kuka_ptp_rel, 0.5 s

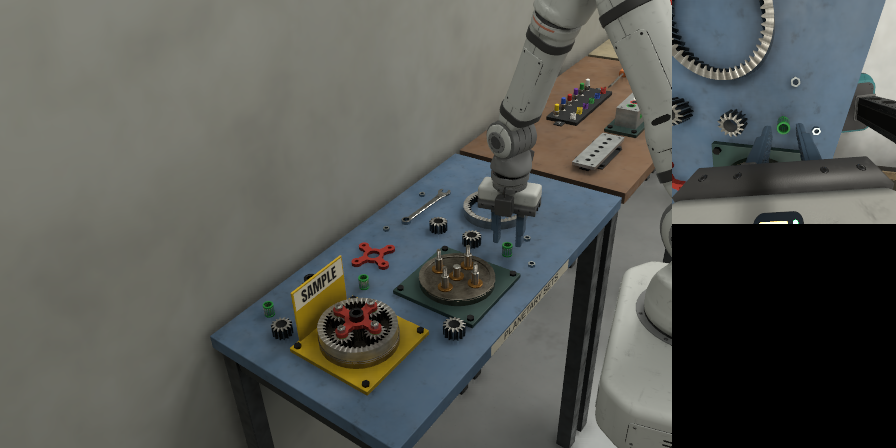R joints 32 29 130 -1 21 60, 391 -209 42, -1 0 -100, -100 3 1, 34. Torso joints 538. Base. Camera 143 881 814, 42 -73 -54, -89 -44 -11

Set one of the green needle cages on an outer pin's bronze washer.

PTP_REL {A1 -0.02, A2 2.30, A3 -0.19, A4 -0.06, A5 -2.10, A6 0.06}
GRIP(16.7)
